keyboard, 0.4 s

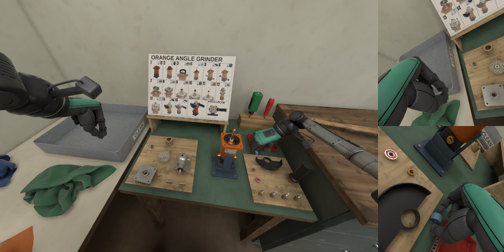R 337 502 406, 0 100 9, -100 0 -2, 15, tips 15 26 124, 15 68 126, 7 43 75, -10 40 66, -22 39 60. L -254 253 272, 0 100 1, 12 1 -99, 0, tips 14 -38 123, 19 -49 125, 7 -44 68, -10 -41 61, -22 -40 55. Base. Head 0 31. Camera 516, 0 64 77, 100 0 0

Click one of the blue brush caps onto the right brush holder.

R> x11 thumb 0 5 0 index 1 -8 0
